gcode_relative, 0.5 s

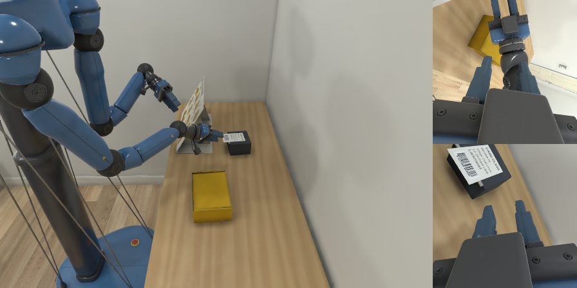R 569 221 164, 77 43 -47, 61 -29 74, 30. L 376 275 298, 64 -55 -54, 31 -46 83, 36. Base. Camera 525 -872 903, 3 81 -58, 100 -3 0

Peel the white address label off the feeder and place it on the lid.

T1 G91 G1 X1.4 Y51.9 Z13.2 A-12.3 B-15.5 C18.6 S30.4
